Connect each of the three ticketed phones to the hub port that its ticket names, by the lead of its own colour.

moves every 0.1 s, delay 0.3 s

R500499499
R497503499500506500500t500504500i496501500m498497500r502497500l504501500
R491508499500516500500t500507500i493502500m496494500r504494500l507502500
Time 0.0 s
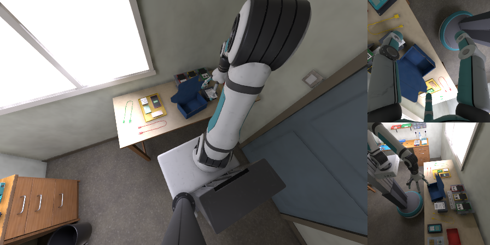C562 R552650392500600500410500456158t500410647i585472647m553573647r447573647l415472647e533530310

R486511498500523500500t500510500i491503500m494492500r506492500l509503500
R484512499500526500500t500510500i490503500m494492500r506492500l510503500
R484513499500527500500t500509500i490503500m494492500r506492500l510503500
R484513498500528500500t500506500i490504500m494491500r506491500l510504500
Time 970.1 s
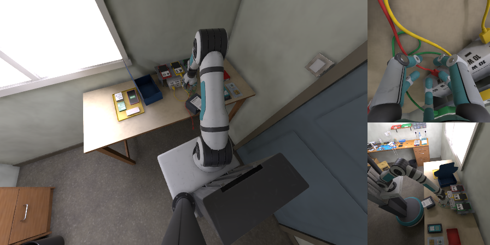C562 R511692442494596528482472594047t500465649i527491647m518525648r483523647l472491647e521560352

Rt500504499
Rt500503499
Rt500502499
hold
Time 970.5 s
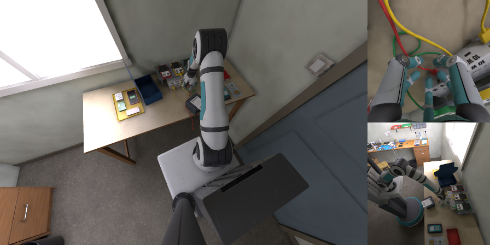C562 R511692442494596528482472594041t500469648i527491647m516522646r484523647l473491647e521560352

hold
R501496498
R502492497501500500500
R503485495502499500500m500501500
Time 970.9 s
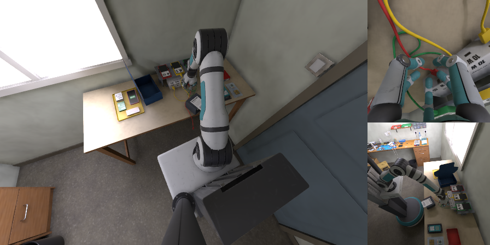C562 R511692442494596528482472594040t500472647i527491647m516522646r484523647l473491647e521560352

R503480494
R503478493502499501500
R504478493502498501500
R504478492502498500500
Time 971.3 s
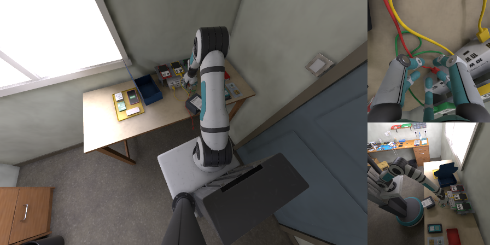C562 R511689441494596529481471594040t500472647i527491647m516522646r484523647l473491647e521557350

R503479493502499500500
R502484495
R502490496501500501500
R501494498
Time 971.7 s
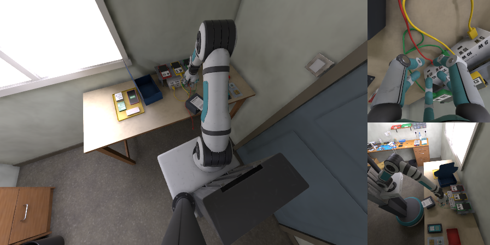C562 R513679438493595532479467592040t500472647i527491647m516523646r484523647l473491647e523549342

hold
hold
hold
hold
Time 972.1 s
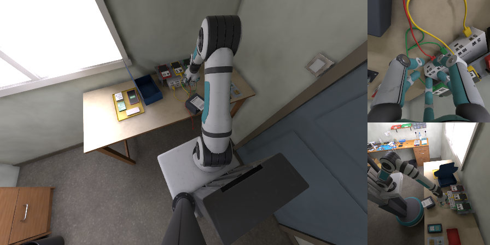C562 R513675437492594533479466592040t500472647i527491647m516523646r484523647l473491647e523547341

R501497499
R501491499e500492501
R500483499e500484501
R500481499e499481502
R500485499e499486502
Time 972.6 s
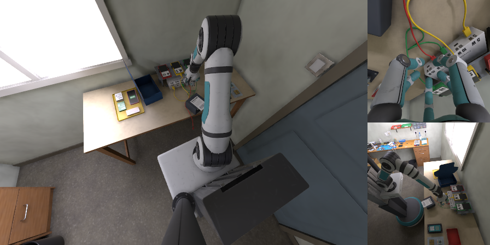C562 R513675437492594533479466592040t500472647i527491647m516523646r484523647l473491647e524547340

hold
hold
hold
hold
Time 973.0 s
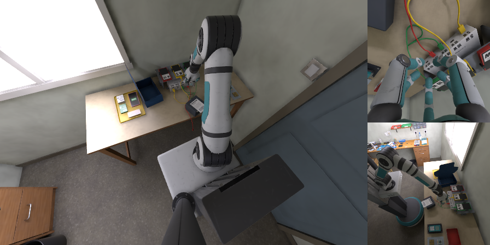C562 R513675437492594533479466592040t500472647i527491647m516523646r484523647l473491647e523548341

hold
B499500500
B491500500
B476499500
B460499500
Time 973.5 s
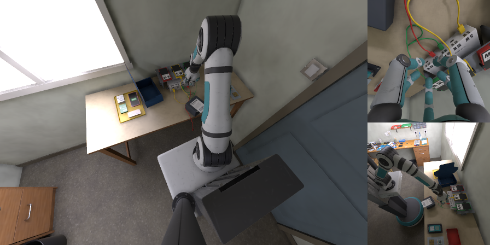C562 R513675437492594533479466592040t500472647i527491647m516523646r484523647l473491647e523547340

B451499500
B449499499
B454499499
B466499500
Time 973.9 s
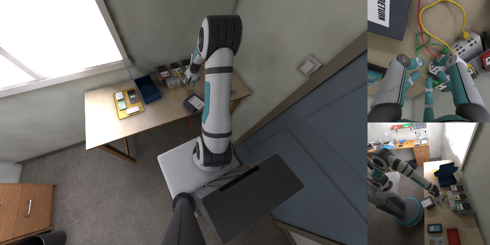C562 R514675435492594533479466592040t500472647i527491647m516523646r484523647l473491647e523547341

B484500500
R499501502
hold
hold
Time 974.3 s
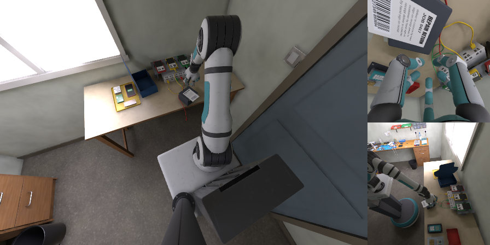C562 R512674438492594533479466592040t500472647i527491647m516523646r484523647l473491647e522547343

hold
hold
hold
hold
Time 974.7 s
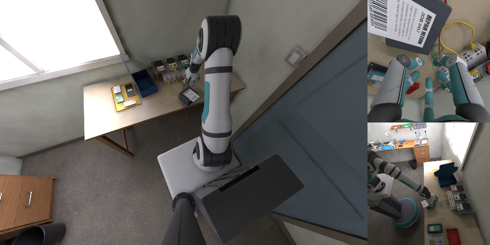C562 R513675437492594533479466592040t500472647i527491647m516523646r484523647l473491647e524547340

hold
R495493493500495499500t500498500i502499500m502502500r499501500l498500500
R489486485500490498500
R484482476499486496500t500498500
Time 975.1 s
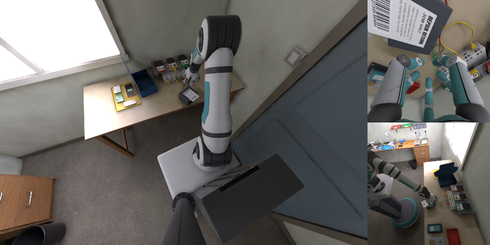C562 R513675437492594533479466592040t500472647i527491647m516523646r484523647l473491647e523547341

R482483469499483495500r499501500
R482487461498478494500
R484493453496474492500
R490502447494473491500
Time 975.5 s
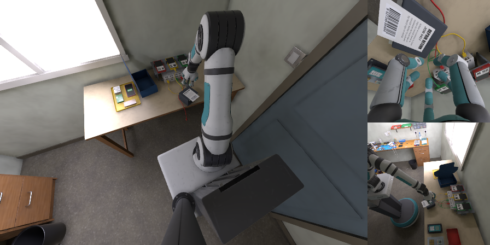C562 R508670429491595531463468587044t500470647i528491647m518524646r483524647l471491647e522543335

R496510445493473491500
R502516446492476491500
R507519449491479492500
R511520454491482493500
